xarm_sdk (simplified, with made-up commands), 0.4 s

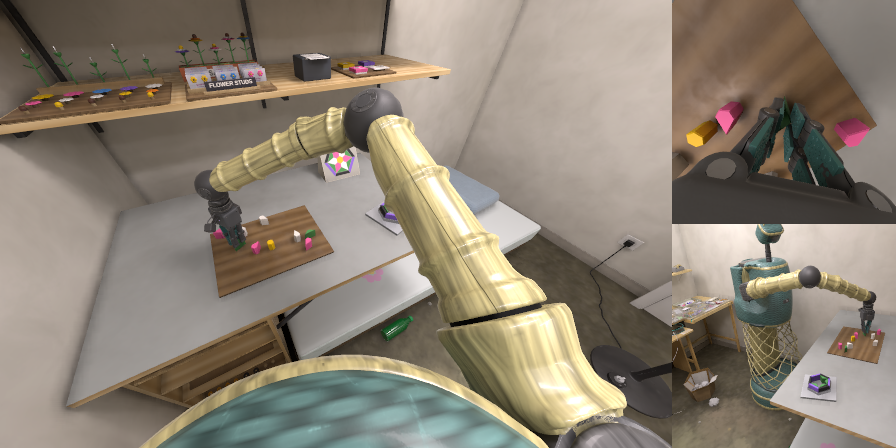R 726 240 55, 1 1 -100, 68 74 1, 12. Base. Head -10 44. Camera 131 -15 653, 71 -13 -70, -18 -98 0
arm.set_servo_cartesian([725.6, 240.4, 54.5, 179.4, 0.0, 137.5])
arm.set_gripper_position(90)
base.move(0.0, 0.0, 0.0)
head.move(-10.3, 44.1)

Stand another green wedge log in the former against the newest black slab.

arm.set_servo_cartesian([725.9, 241.0, 99.1, 179.5, 0.0, 137.5])
arm.set_gripper_position(62)
